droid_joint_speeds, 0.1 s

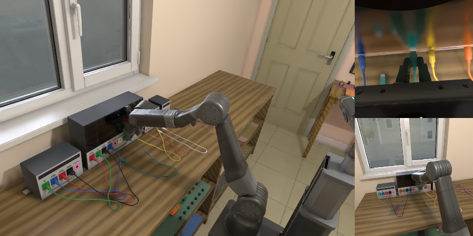R joints -10 40 67 -6 49 13, 724 34 72, 41 0 -91, -1 -100 0, 15. Torso joints 282. Base. Camera 7 811 851, 42 -74 -52, -83 -55 11

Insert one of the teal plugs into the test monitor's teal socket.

[0.01, 0.07, -0.13, 0.01, 0.05, -0.02, 1.00, 0.000, 0.000, 0.000, 0.00]
